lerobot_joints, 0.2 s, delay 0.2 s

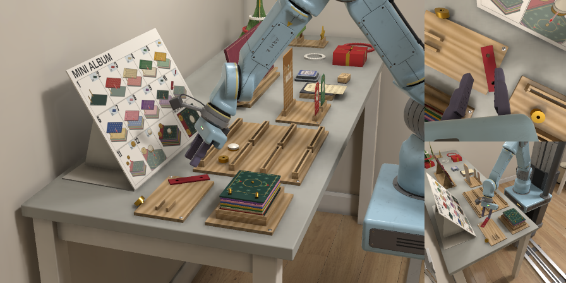R joints -34 30 -17 115 82 19 80, 571 226 57, 46 33 -82, 58 -82 -1, 35. Torso joints 417. Camera 22 1585 683, 32 -87 -38, -94 -34 -2
{"j1.pos": -33.8, "j2.pos": 30.2, "j3.pos": -16.7, "j4.pos": 115.2, "j5.pos": 82.3, "j6.pos": 18.7, "j7.pos": 80.2, "grip.pos": 49, "t1.pos": 417.3}

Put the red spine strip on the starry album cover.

{"j1.pos": -33.1, "j2.pos": 33.5, "j3.pos": -15.4, "j4.pos": 114.7, "j5.pos": 94.5, "j6.pos": 17.9, "j7.pos": 69.1, "grip.pos": 49, "t1.pos": 417.2}
